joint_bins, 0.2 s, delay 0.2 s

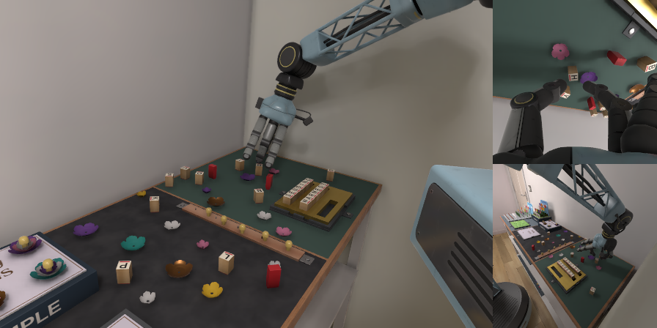R joints 2 72 49 71 -37 53 -132, 800 393 69, -10 27 -96, -99 7 12, 29, tips 0 -27 176, 30 125 157, 0 25 178, -30 125 157. Torso joints 586. Base. Camera -102 374 394, 93 6 -37, 9 -99 6

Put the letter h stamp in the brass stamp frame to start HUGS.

127 131 127 127 127 126 127 48 128 128 128 128 128 128 128 128 128 128 128 128 128 128 128 128
